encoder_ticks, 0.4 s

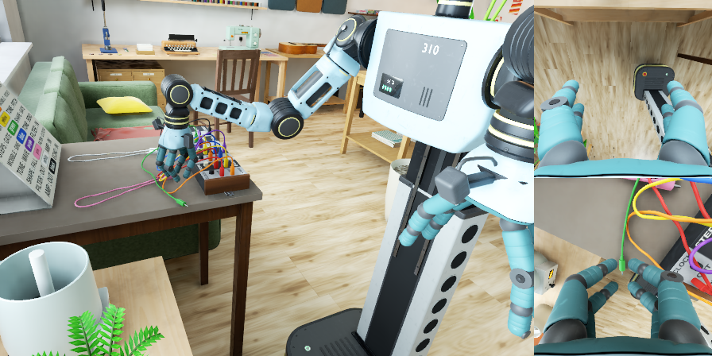R joints 28 16 -1 83 14 -109 152, 522 -327 91, 3 -3 -100, -89 -46 -1, 13, tips 18 -15 131, 19 14 131, -19 14 131, -19 -15 131. L joints 90 88 -77 123 -83 101 -55, 369 362 291, 0 0 -100, 0 -100 0, 112, tips 19 66 131, 19 -66 131, -19 -66 131, -19 66 131. Torso joints 758. Base. Camera 698 518 525, -42 -79 -46, -90 43 8
2369,2227,2035,2995,2206,803,3772,13,18,-15,131,19,14,131,-19,14,131,-19,-15,131,3074,3055,1167,3446,1103,3193,1422,112,19,66,131,19,-66,131,-19,-66,131,-19,66,131,758,0,0,2048

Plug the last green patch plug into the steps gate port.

2380,2216,2028,2954,2199,817,3776,13,18,-16,131,19,15,131,-19,15,131,-19,-15,131,3074,3055,1167,3445,1103,3193,1422,112,19,66,131,19,-66,131,-19,-66,131,-19,66,131,758,0,0,2048
